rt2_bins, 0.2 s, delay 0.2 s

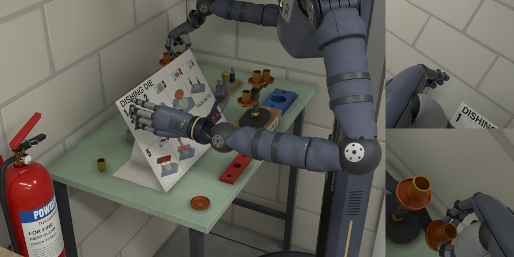R 390 -561 142, -1 -1 -100, 95 -33 -1, 29, tips 15 25 124, 24 69 125, 6 69 125, -10 40 62, -22 39 56. L 475 133 303, 36 -91 -18, -90 -29 -32, 96, tips 15 12 123, 21 -106 124, 4 -106 125, -13 -107 122, -28 -104 102. Base. Camera 446 1399 989, -4 -86 -51, -100 6 -2

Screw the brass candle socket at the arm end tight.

0 128 128 129 128 129 205 173 128 128 128 128 128 128 129 128 128 128 128 128 129 127 128 128 128 128 128 128 128 0 128 128 128 128 128 128 128 128 128 128 128 128 128 128 128 128 128 128
